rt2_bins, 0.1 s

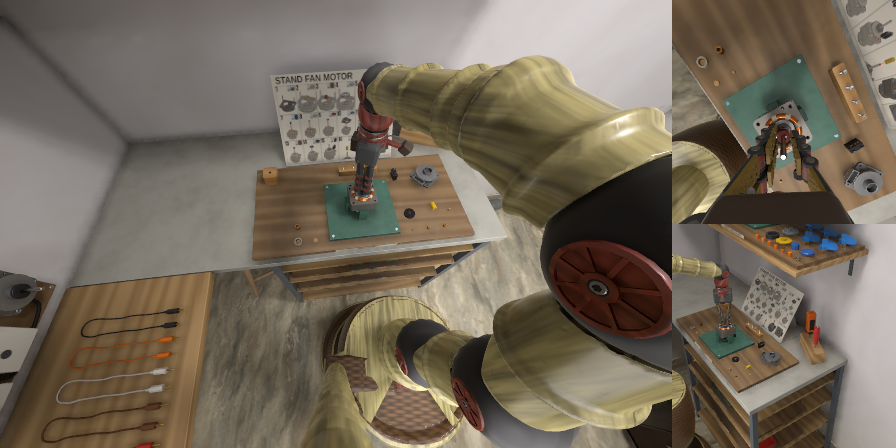R 457 126 152, -1 0 -100, 95 -31 -1, 20. Camera 39 195 677, 47 2 -88, 3 -100 0

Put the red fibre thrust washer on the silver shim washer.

0 127 128 127 128 128 128 223
